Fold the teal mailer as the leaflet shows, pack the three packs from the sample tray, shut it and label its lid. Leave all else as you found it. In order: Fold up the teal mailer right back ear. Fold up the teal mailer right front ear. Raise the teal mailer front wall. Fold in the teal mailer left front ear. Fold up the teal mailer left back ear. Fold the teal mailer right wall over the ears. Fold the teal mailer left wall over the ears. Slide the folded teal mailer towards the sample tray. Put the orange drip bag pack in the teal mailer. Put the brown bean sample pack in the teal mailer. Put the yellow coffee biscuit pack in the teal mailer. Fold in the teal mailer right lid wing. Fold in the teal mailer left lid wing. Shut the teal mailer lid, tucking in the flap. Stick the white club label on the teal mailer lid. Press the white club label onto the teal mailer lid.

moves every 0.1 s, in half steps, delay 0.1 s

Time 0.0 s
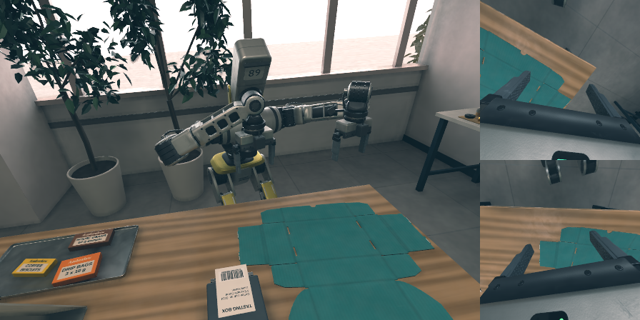C529 R506604424500600500592500540110e442582419 L587604436500600500591500540110e614581496

hold
R500498500 L500498500
R500490500e500490500 L500490500e500490500
R500480500e500478500 L500478500e500478500
R500470500e500470500 L500470500e500468500
R500462500e500464500 L500462500e500464500
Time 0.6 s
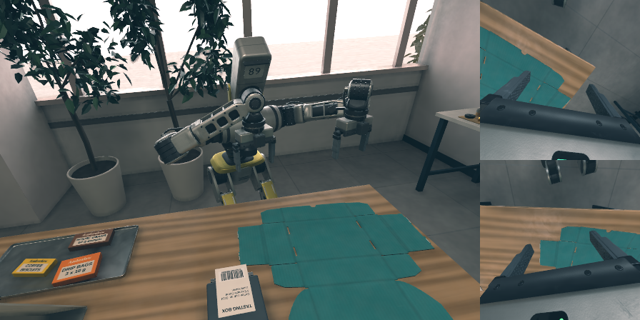C529 R506602424500600500592500540110e442579419 L588602436500600500591500540110e614578496

R500454500e502456501 L500454500e498458499
R500452500e502456501 L500452500e498456499
R500454500e502458501 L500454500e498458499
R500460500e500462500 L500462500e500462500
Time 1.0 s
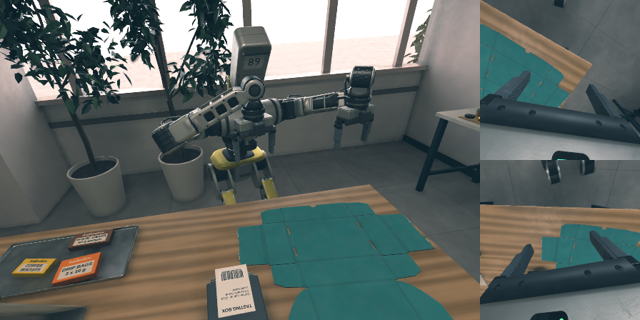C529 R506592424500600500592500540110e442570419 L588592437500600500591500540110e614570496

R500462500e500462500 L500464500e500462500
R500464500e500462500 L500464500e500462500
R500464500e500464500 L500464500e500462500
R500466500e500464500 L500464500e500464500
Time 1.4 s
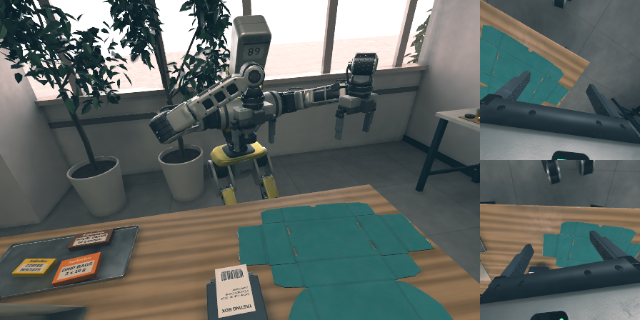C529 R506583424500600500592500540110e442560419 L587583437500600500591500540110e613559496

R500464500e500464500 L500464500e500464500
R500464500e500464500 L500464500e500464500
R500462500e500464500 L500462500e500464500
R500464500e500464500 L500462500e500464500
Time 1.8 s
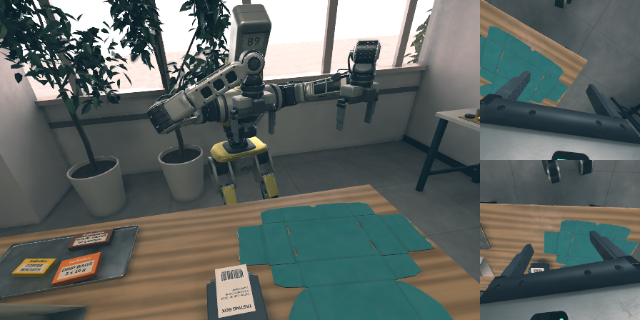C529 R506576424500600500592500540110e442554419 L587576437500600500591500540110e613553496

R500464500e500464500 L500464500e500464500
R500464500e500464500 L500466500e500464500
R500464500e500464500 L500464500e500464500
R500466500e500464500 L500464500e500464500
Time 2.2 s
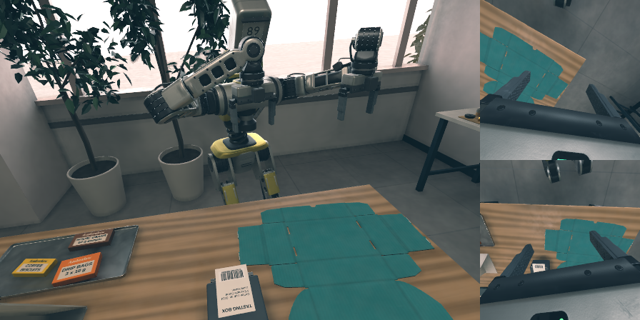C529 R506568424500600500592500540110e442546419 L587568437500600500591500540110e613545496

R500466500e498464499 L500466500e500466500
R500464500e498464499 L500466500e502464501
R500462500e500462500 L500462500e502460501
R500458500e500460500 L500458500e500458500
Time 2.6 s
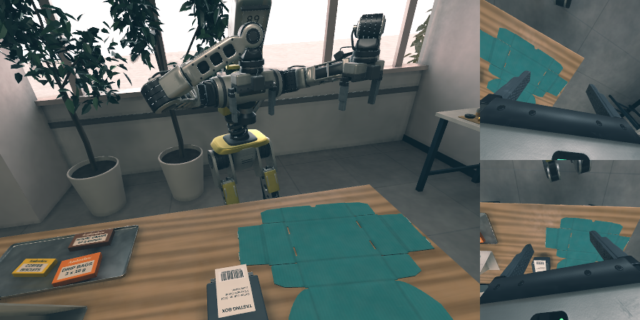C529 R506559424500600500592500540110e442536419 L587559437500600500591500540110e614535496

R500458500e500458500 L500458500e500460500
R500460500e500458500 L500460500e500460500
R500464500e498462499 L500464500e502462501
R500472500e497464498 L500470500e503464502
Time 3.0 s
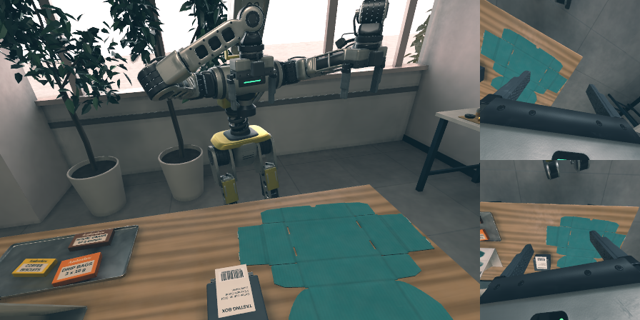C529 R506550424500600500592500540110e442527419 L587550437500600500591500540110e614526496

R500482500e497476500 L500482500e505476504
R500492500 L500492500
hold
hold
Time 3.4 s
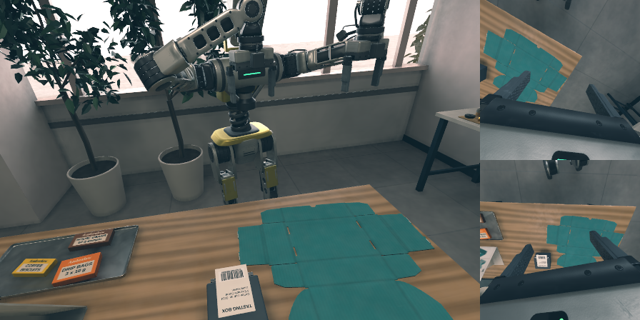C529 R506547424500600500592500540110e442524419 L587547437500600500591500540110e614523496

hold
hold
hold
B500500505
B499500514
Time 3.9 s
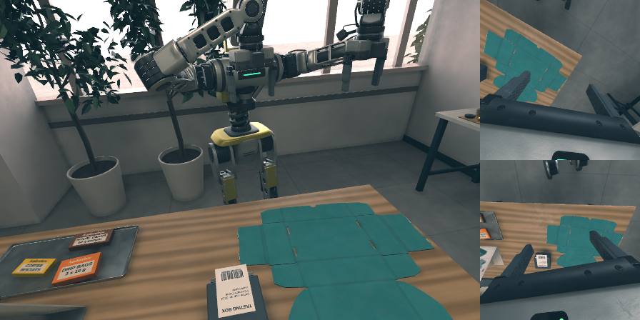C529 R506547424500600500592500540110e442524419 L588546437500600500591500541110e614523496

B498500526
L503500502 B497500538
R502498501 B496500549
B495500558
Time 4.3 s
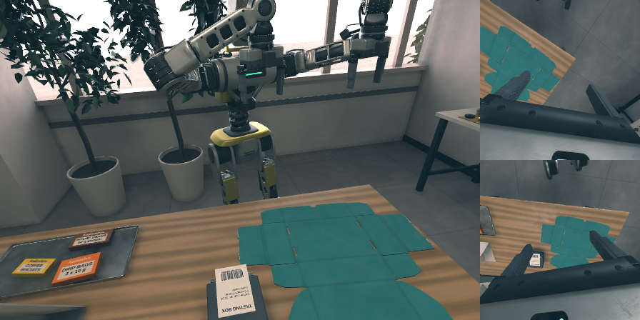C529 R517547426500600500587500550110e454524414 L597546448500600500586500551110e616523511

R502500501 B495500565
R502500501 B495499571
B494499575
L499500502 B494500577
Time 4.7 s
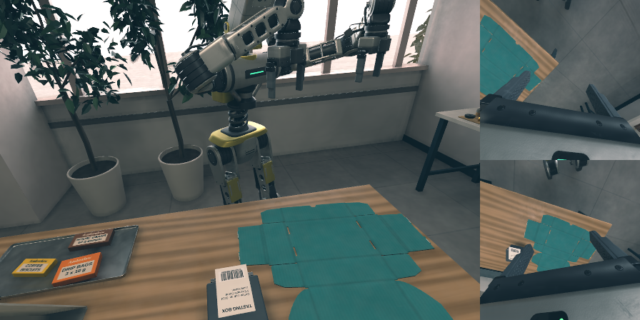C529 R536547435500600500574500567110e477524410 L609546473500600500574500568110e615523538

B494500577
B494500575
B494499571
B495499564
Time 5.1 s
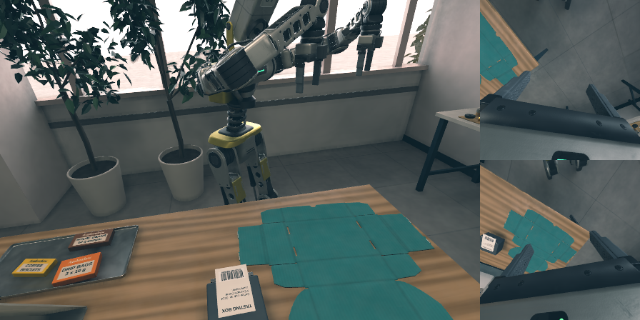C529 R552546447500600500559500581110e496524410 L616547499500600500559500581110e610523560

B496500557
B497500548
B497500538
R498500499 L500498497 B498500527
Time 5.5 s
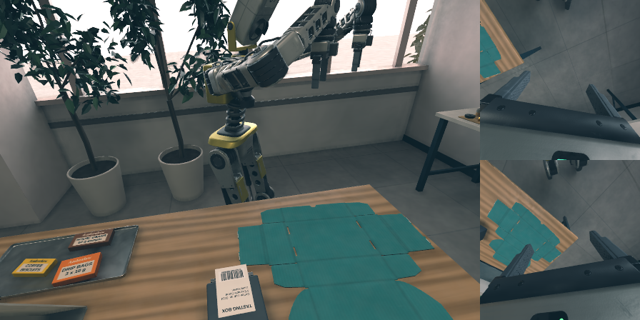C529 R564546459500600500544500590110e518524414 L618547522500600500543500590110e599523584

B499500515
R500500497 L501500496 B502500505
B512500503
B526500506
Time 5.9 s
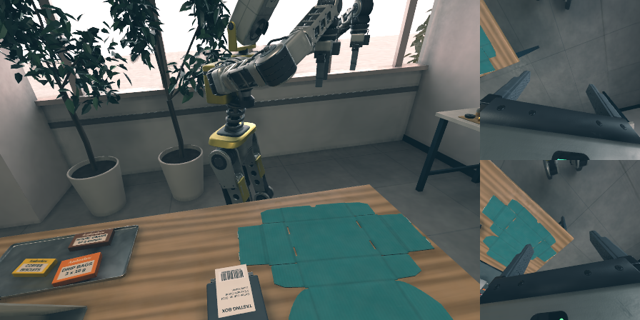C529 R567546461500600500541500591110e523524414 L619546525500600500541500591110e599523586

B540500509
B551501511
L503502500 B558501513
B560501514
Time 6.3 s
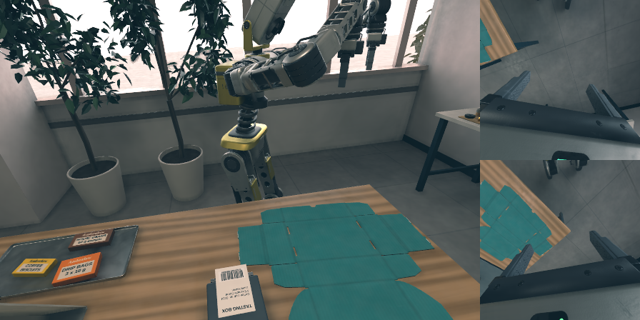C529 R585546456500600500539500592110e539524409 L635546521500600500538500592110e611523583

B557501514
B551500513
B543500510
B531500507
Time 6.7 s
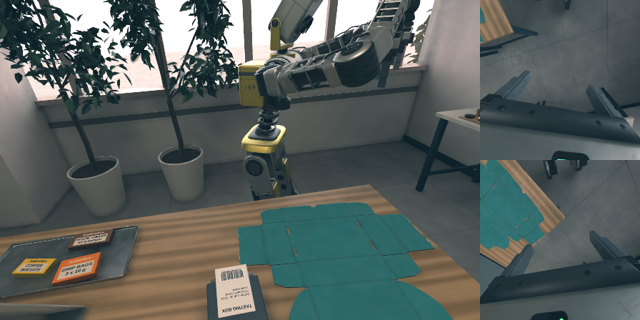C529 R613547449500600500535500594110e572524399 L660547517500600500534500594110e635523577

B516500504
B504500499
B499500492
B500500484
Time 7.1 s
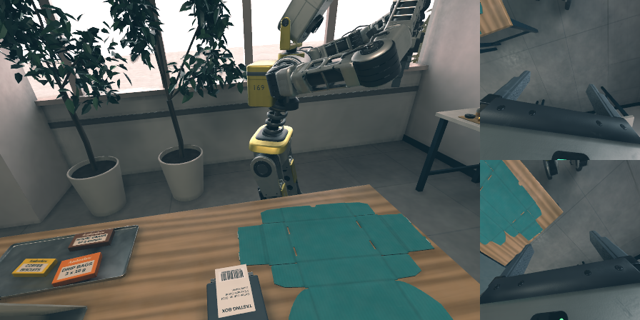C529 R617546448500600500534500594110e576524398 L664546516500600500534500594110e639523576

B502500475
R501502498 B503500467
R498500499 B503500459
L498498499 B503500451
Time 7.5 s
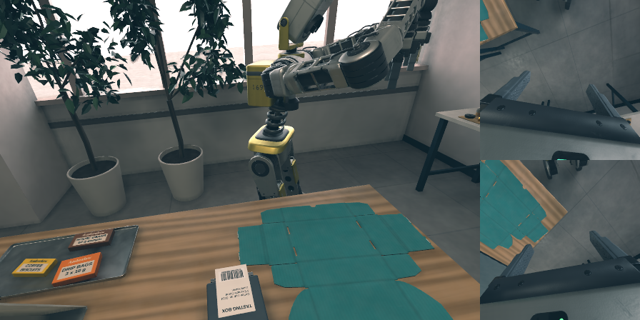C529 R611546440500600500544500590110e565524395 L664546503500600500543500590110e646523565

R498500499 L500500497 B504500444
B504500439
B505500434
R498500499 B505500429
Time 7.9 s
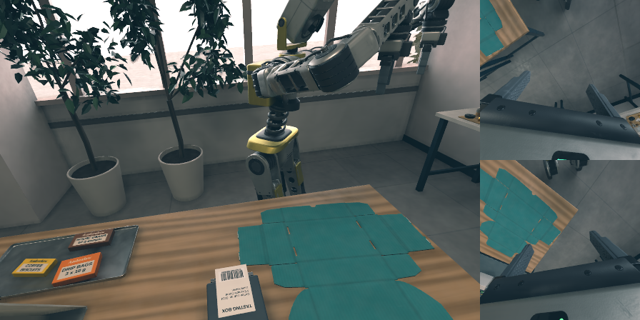C529 R600547429500600500557500582110e550524391 L663546482500600500557500582110e653523550

B505500425
B505499421
L498500499 B505499419
B505500418
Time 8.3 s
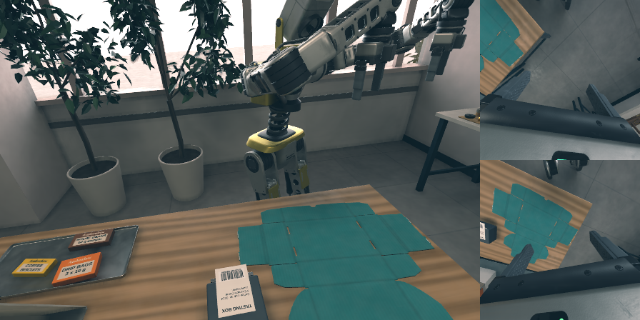C529 R578547414500600500577500564110e517524392 L653546449500600500576500564110e661523514

B505500418
B505500419
B505499421
B505499423
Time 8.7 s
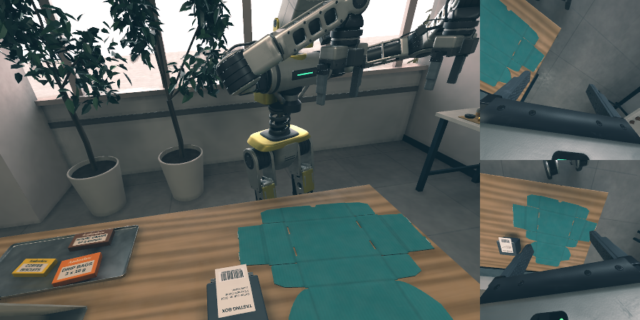C529 R558547407500600500589500546110e497524397 L638547425500600500589500546110e661523490

B505500426
B505500430
B505500436
B504500442
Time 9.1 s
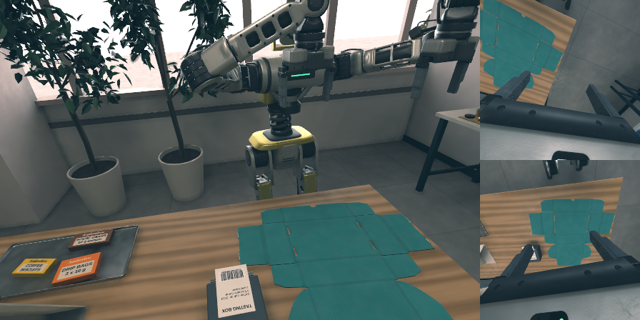C529 R534546404500600500597500523110e470524411 L616546402500600500597500524110e653523456

B503500448
L502498501 B503500454
R502500501 B502500462
L502500501 B502500470
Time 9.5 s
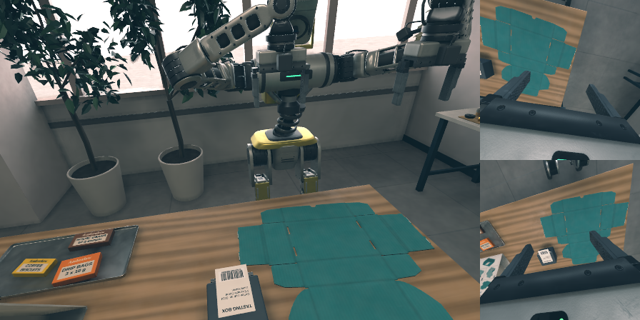C529 R520547405500600500600500509110e458524421 L601546391500600500600500509110e645523439

B502500478
L502500501 B501500487
R503500500 L503500500
hold
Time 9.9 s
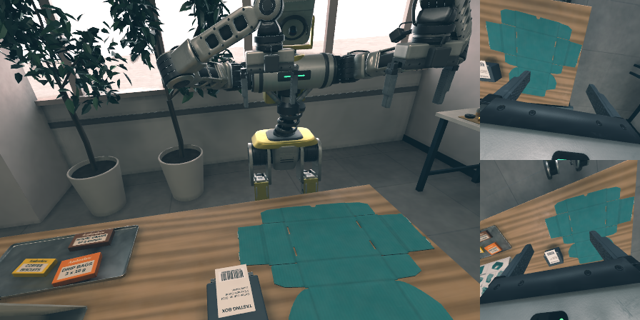C529 R516547406500600500600500504110e454524424 L597546389500600500600500505110e643523435

hold
hold
R498500499
hold
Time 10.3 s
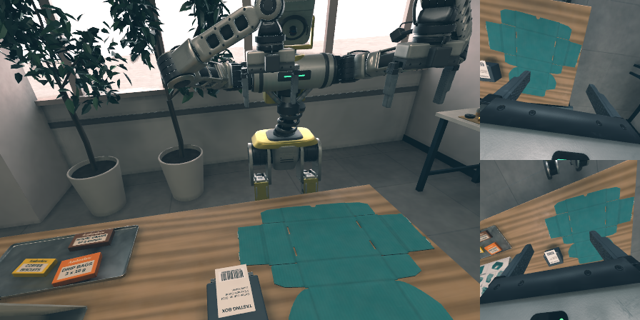C529 R516546406500600500600500505110e454524424 L597546389500600500600500505110e643523435

hold
R494544474498524499460e478496514 L509550484498472503460e518502513
R486586448496550495460e464490526 L519602467494442505460e532512521
R480602436495558494460e465504521 L525622459494430505460e531532515
R480602436495558494460e477526508 L524620460494430505460e522544506
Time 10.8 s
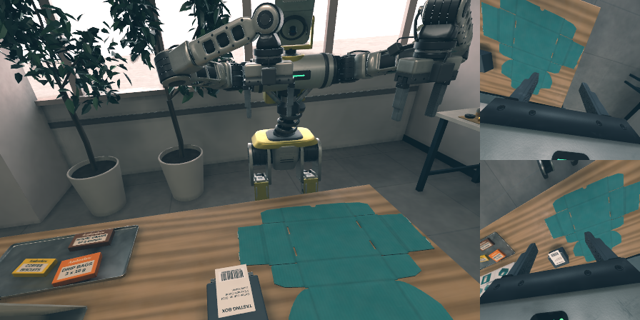C529 R515556401501600499599499487077e451523427 L599557385498600498597502526070e646524437

R481604434495560494460 L524620460492430507460
R481604434494560495462 L524620460492430507470
R480604436494560495500 L524620460494432505500
R480604436492560494500 L524620460494432505500
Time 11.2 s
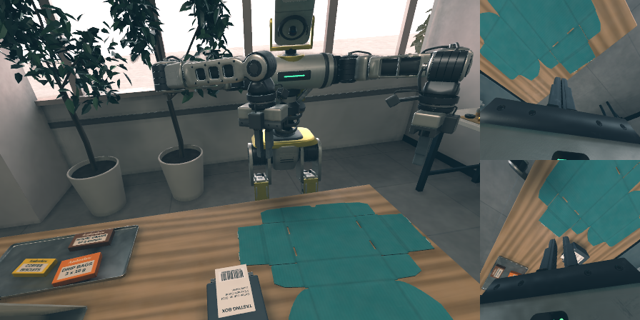C529 R510581385504600493581493441000e448533427 L605586376497600491565509575000e650537438

R480604436495558494500 L524620460491432506500
R480604436495558494500 L524620460491430506500
R480604436494560495500 L527618460492430507500
R480602436494560495500 L524610463494436505500
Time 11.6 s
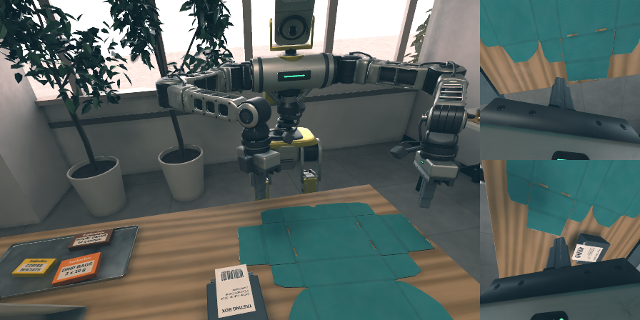C529 R507600373504599489552489415000e449541425 L609610368499599486525514596000e649546437

R480602436492558494500 L514568478496460502500
R482596440494554495500 L503524492497486500500
R489560465495534496500
R497520488497514498500
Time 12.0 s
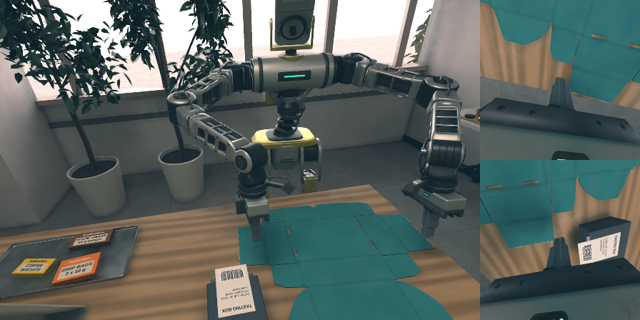C529 R502622359501599484512484402000e456552422 L612625363501599483494517598000e645553435

hold
hold
R501548498 L501546498
R502592497 L501590498
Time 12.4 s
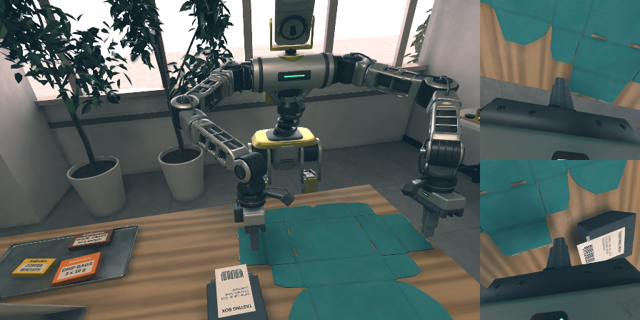C529 R502625358502598482505482402000e458555421 L613626363501598482494518598000e644555434

R503598500 L500596500
R502572501 L500572500
R499544504 L500546503
R498524506 L496524505
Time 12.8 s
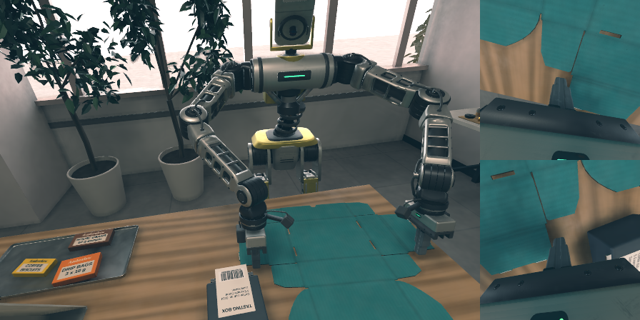C529 R502644358501599483505483402000e463563422 L613644363501599483494517598000e640563434

R496510519 L489508515
R492502534 L479502532
R484498545 L478500544
R481500553 L478500551
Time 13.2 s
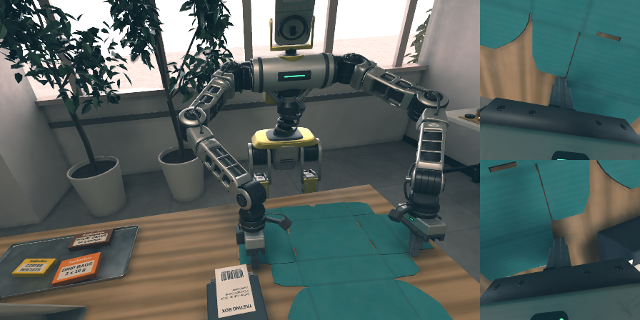C529 R501646363501598483505483402000e457563424 L610646368501598483494517598000e643563436

R479502559 L476500560
R477502562 L476500564
R477500562 L478500561
R480500555 L480502555
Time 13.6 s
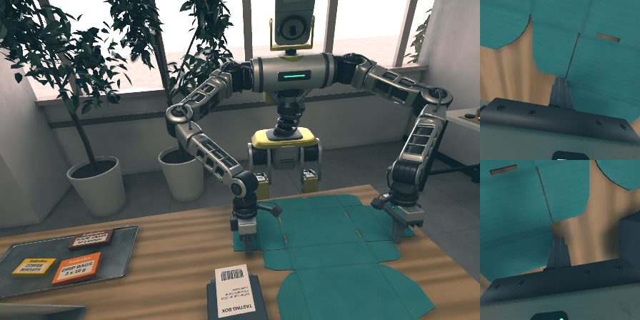C529 R496646376501598482505482402000e446561430 L605646381501598482494518598000e648562440

R485500538 L485502541
R490500525 L491502526
R496500512 L496500512
R499502504
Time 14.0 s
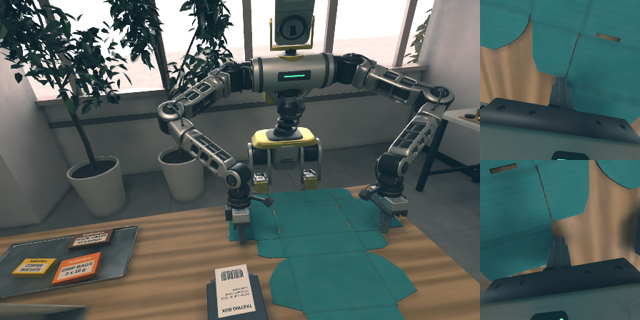C529 R493646383501598482505482402000e442561434 L602646388501598482494518598000e650562442

hold
R500500500
R500496500 L500494497
R496484495 L504464495
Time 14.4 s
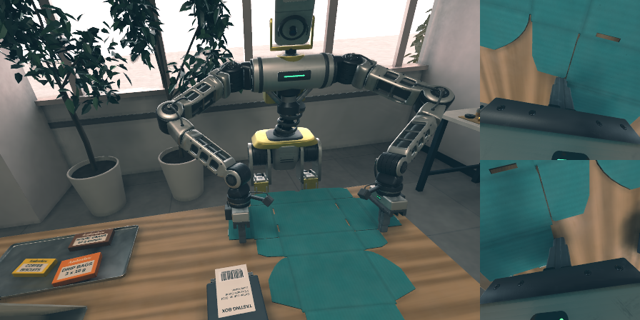C529 R493646384501599483505483402000e441561434 L602646389501599483494517598000e650562442

R494474491500494500500 L498438496501500506540
R501480488502464504500 L452450515505502531540
R511494488505434506500 L401476537508506557540
R515502489507420508500 L380486546511506570540
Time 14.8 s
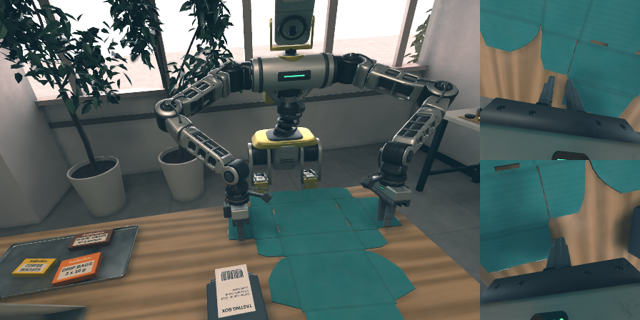C529 R493642382502599484524484404000e442558433 L595636391485598485493514599047e654560445

R514504488507418508500 L375484545510506574536
R513504489507416508500 L374482547510506574500
R513504489507416508500e525490479 L382486543511506570500
R513502489507416508500 L412520525507504545500
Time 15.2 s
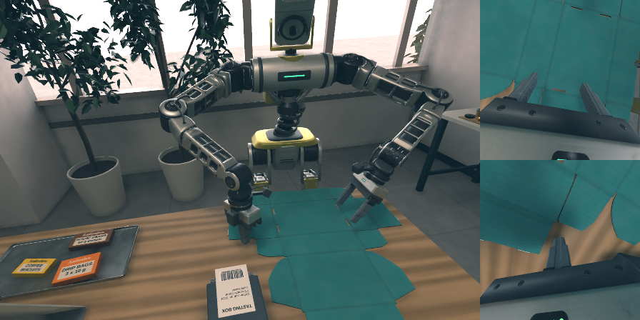C529 R496643380504600492576491435000e447557428 L568633401437577494493503600082e654570450

R512502487506416509500 L450556508e466544492
R511502488507418508500 L473558500499500504500e471530492
R511502488505424506500 L488542499
R508502493504452505500 L496532502
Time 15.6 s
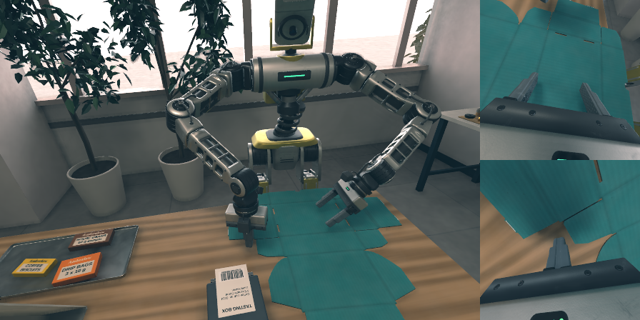C529 R499643377501600499600498491000e454557424 L558642402427568496494500600082e648578449

R503500500502482501500 L499526502
L500518500
R498502499500500500500
hold
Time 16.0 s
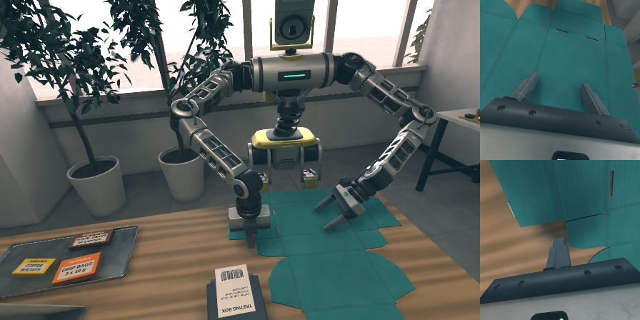C529 R499643377500600500600499506000e455557424 L557644402426567496494500600083e647579449

L505518504
R500502500
R503512500
R504522501
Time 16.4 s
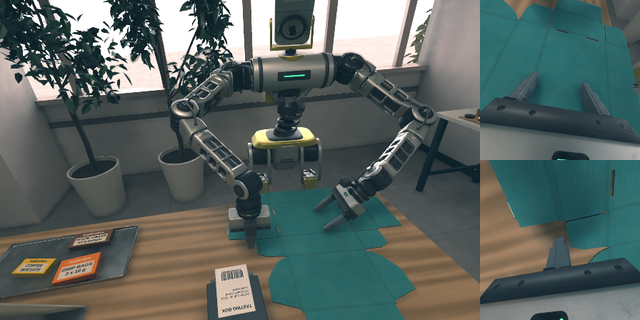C529 R499645377500600500600500506000e455558424 L557644402426567496494500600082e647579449

R512518501
R514508501
R513498499
R507494500
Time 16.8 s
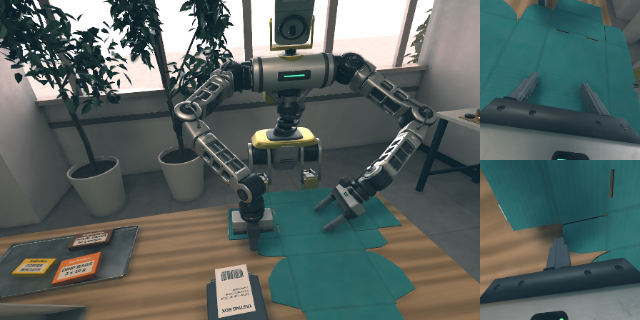C529 R501646377500600500600500506000e457559423 L557644402426567495494500600083e647579449

R507486500
R510476500
R517466500
R524456500
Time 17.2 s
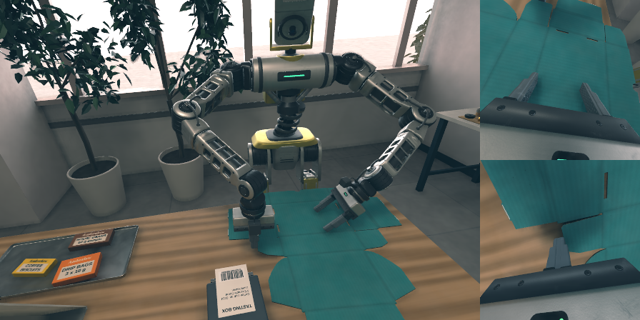C529 R502642377499600500600501506000e456557423 L557644402426567495494500600083e647579449

R536452501
R546454501500504497500
R559468504500528497500
R571484505501556498500
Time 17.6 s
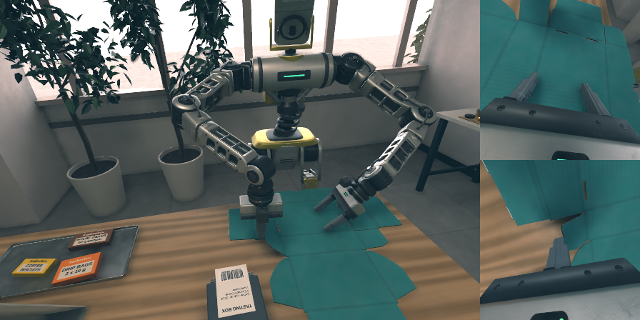C529 R510632377499600499600501497000e458552421 L557644402426567495494500600082e647579449

R582504506502580497500
R587526506501596498500
R575554503501604498500
R550582496502606501500
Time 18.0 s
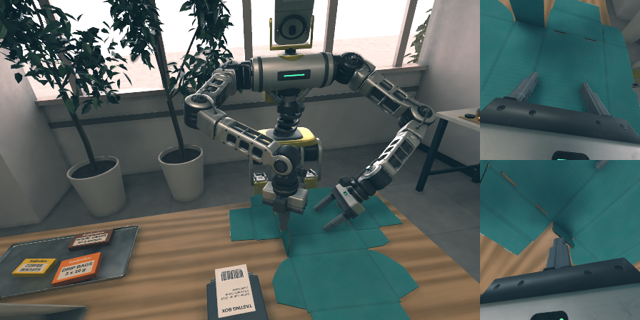C529 R526629379501600500583499444000e467553418 L557644403426567495494500600082e647579449

R520588493500604503500
R523550499497596500500
R512526501499578502500
R503510502500554500500
